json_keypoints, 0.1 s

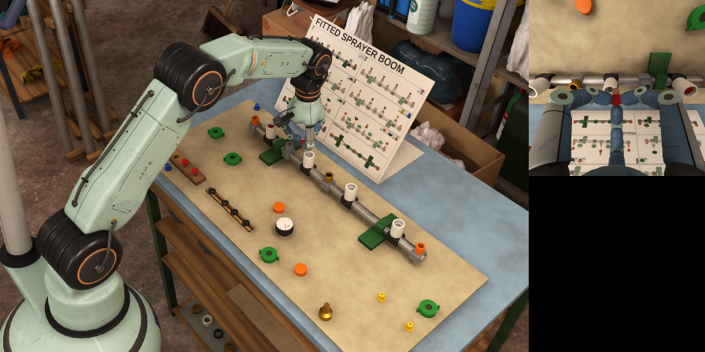R 590 41 123, -1 0 -100, 51 86 0, 14, tips 0 -16 132, 12 8 133, -12 7 132. Base. Camera -193 -727 1104, 46 54 -71, 76 -65 0
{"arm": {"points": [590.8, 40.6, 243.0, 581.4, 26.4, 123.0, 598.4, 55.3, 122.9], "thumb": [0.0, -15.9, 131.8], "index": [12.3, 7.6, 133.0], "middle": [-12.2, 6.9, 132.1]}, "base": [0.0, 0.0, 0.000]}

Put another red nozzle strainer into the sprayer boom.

{"arm": {"points": [601.2, 26.8, 243.6, 595.8, 17.8, 123.7, 606.0, 35.0, 123.6], "thumb": [0.0, -13.5, 130.9], "index": [9.7, 5.9, 130.8], "middle": [-8.7, 4.4, 129.6]}}
